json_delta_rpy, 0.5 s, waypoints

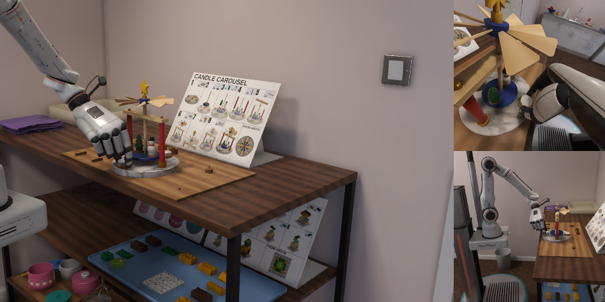R 476 -84 52, 33 -9 -94, -23 -97 1, 18, tips 24 39 176, 21 92 178, 9 64 89, -14 61 80, -31 59 73. Base. Camera -521 -1034 456, 83 49 -27, 51 -86 3

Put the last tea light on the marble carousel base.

{"arm": {"position": {"x": 0.1, "y": -0.2, "z": -2.5}, "rotation": {"roll": 0.0, "pitch": 0.1, "yaw": 0.0}, "grip": 0.02, "thumb": {"thumb_x": -1.0, "thumb_y": 12.4, "thumb_z": -3.0}, "index": {"index_x": 2.0, "index_y": -12.3, "index_z": -2.9}, "middle": {"middle_x": 0.0, "middle_y": 0.1, "middle_z": 0.0}, "ring": {"ring_x": -0.2, "ring_y": 0.4, "ring_z": -0.4}, "little": {"little_x": 0.5, "little_y": -0.1, "little_z": 0.1}}, "base": {"forward": 0.0, "left": 0.1, "turn_left": 0.0}}
